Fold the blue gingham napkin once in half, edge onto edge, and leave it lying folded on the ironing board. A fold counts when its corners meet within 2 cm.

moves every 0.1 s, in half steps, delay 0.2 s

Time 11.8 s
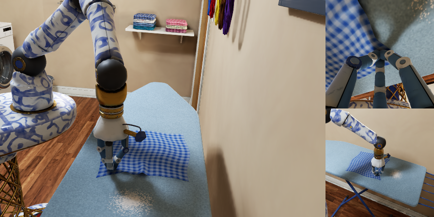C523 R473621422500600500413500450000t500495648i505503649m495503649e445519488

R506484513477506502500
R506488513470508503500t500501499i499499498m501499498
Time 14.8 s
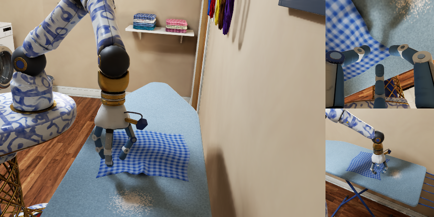C523 R473613419499600492412496452041t500471646i524514646m476514646e444516492

R499496494508498498500t500497500i503502500m497502500
R497498495506498499500t500493500i507504500m493504500
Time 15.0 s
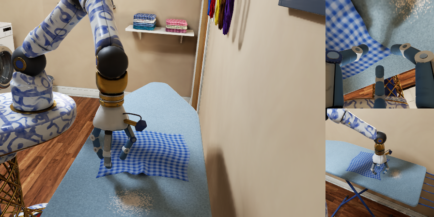C523 R473613419499600495413497451048t500468646i527516646m473516646e444517490

Rt500494500
hold
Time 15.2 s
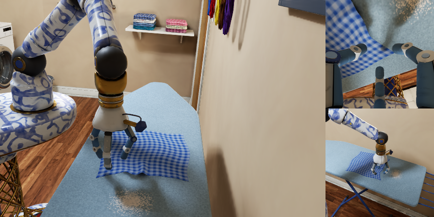C523 R473613418500600499413499451054t500465646i530517646m470517646e443517488

hold
hold
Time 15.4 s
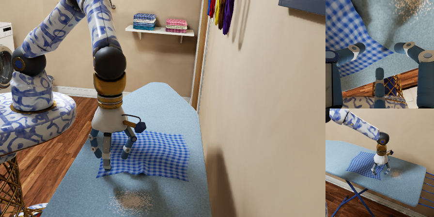C523 R473613418500600500413500450061t500461646i533519646m467519646e443518487

hold
R503504501
R508510503500498500500
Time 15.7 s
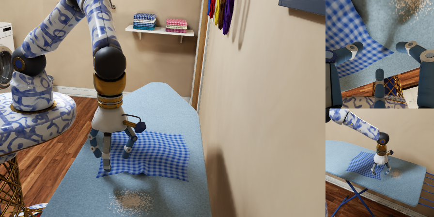C523 R473613418500600500413500450065t500459646i535520646m465520646e443518487

R513518505500496500500
R513524505500496500500
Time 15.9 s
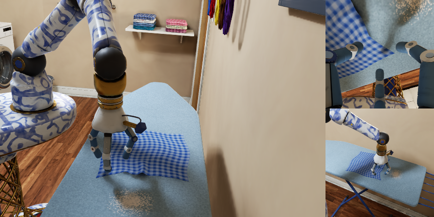C523 R473614418500600500413500450065t500459646i535520646m465520646e444518487

R511528504500496500500
R508528503
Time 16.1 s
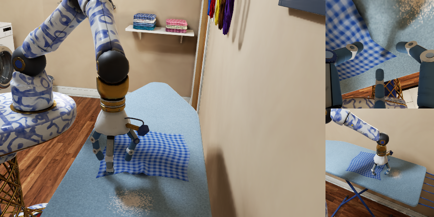C523 R475616419500600500414500449065t500459646i535520646m465520646e444519486

R505522502
R503516501
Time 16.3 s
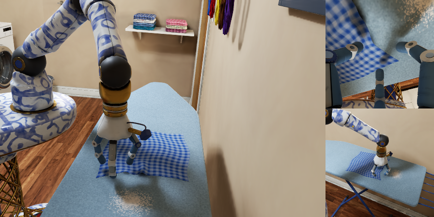C523 R476619419500600500415500447065t500459646i535520646m465520646e446520486

R500508500
R500504500
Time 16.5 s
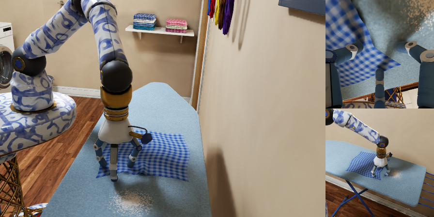C523 R476621419500600500415500447065t500459646i535520646m465520646e447522486

R500504500
hold
Rm499501501
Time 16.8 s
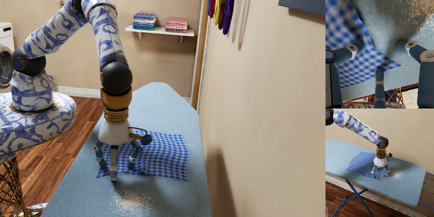C523 R476622419500600500415500447065t500459646i535520646m465520646e447522485

hold
Rt500502500i499499500m501500501
Rt500506499i493496499m507496499
R501504502t500513497i483490495m516491496
R501504502t500522493i472484489m528484489
R501504502t500525491i471483485m531482485
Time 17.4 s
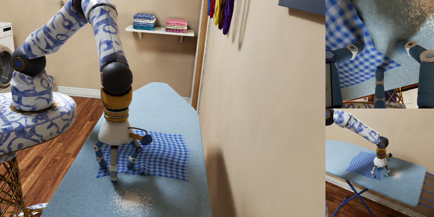C523 R476622419500600500415500447063t500461646i534519646m466520646e447522485

R499500503t500517495i482490492m519489492
Rt500506500i495497500m506497500
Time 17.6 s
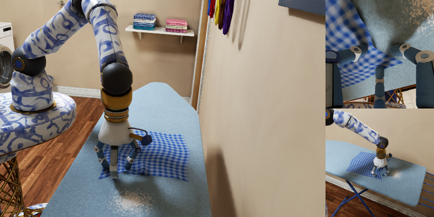C523 R476622419500600500415500447036t500472643i520512642m478513643e447522485

R501498502t500496504i504503505m497503505
R501500502t500488506i511508508m489508508
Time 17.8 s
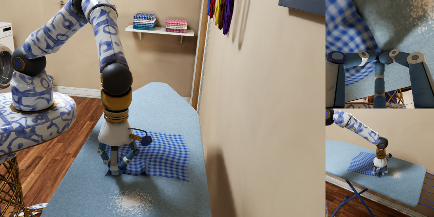C523 R476623420500600500415500447003t500487638i507503635m492503635e447522486

R499500503t500486505i518511508m482511508
R499500503t500472506i506504505m494504505
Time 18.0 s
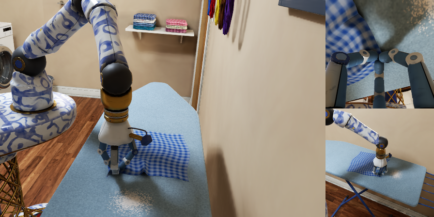C523 R476623420500600500415500447005t500486640i508503638m492504638e447522486

Rt500466505i488493495m513493495
R501502502t500483503i471484483m527484484
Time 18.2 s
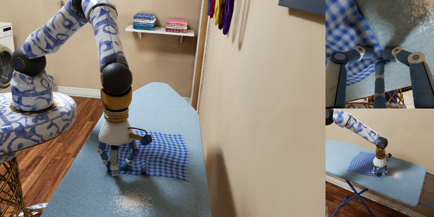C523 R476623420500600500415500447023t500479644i516509643m484509643e447522486

Rt500501499i468482477m531482477
Rt500513496i476487483m524487483
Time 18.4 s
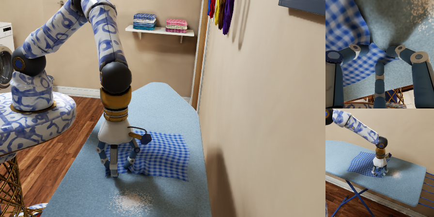C523 R476622420501600500415500447033t500465647i517509645m484509644e447521486

Rt500519493i470488484m530488484
R499504503t500512496i473493490m527493490
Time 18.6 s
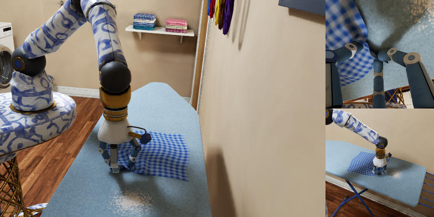C523 R476622420501600500415501447021t500459647i507499639m493499639e447521486

Rt500504498i474495491m526495491
R499500503t500498501i476497491m524497490
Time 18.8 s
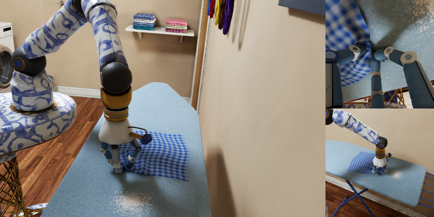C523 R476622420501600500415501447018t500468644i507494639m493494639e447521486

R499504503t500499502i485502494m516502494
R501506502t500503503i501511499m500511499
